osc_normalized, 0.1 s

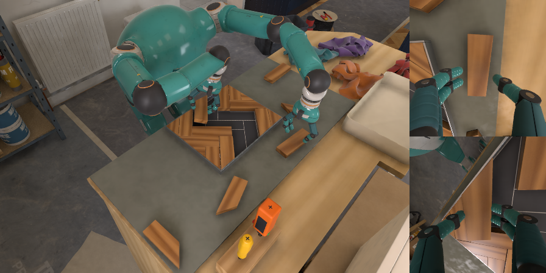R 319 -86 73, -17 -17 -97, 68 69 -24, 44, tips 0 -31 146, 12 30 147, -12 30 147. L 655 64 72, 0 0 -100, 100 -9 0, 53, tips 0 36 145, 12 -35 147, -12 -35 147. Base. Camera 898 -661 841, -46 47 -76, 71 71 1

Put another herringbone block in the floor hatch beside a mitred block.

[0.000, 0.000, 0.000, 0.000, 0.000, 0.000, 0.54, 0.000, 0.000, 0.000, 0.000, 0.000, 0.000, 0.000, 0.000, 0.000, 0.000, 0.000, 0.000, 0.000, 0.000, 0.000, 0.16, 0.000, 0.000, 0.000, 0.000, 0.000, 0.000, 0.000, 0.000, 0.000, 0.000, 0.000, 0.000]
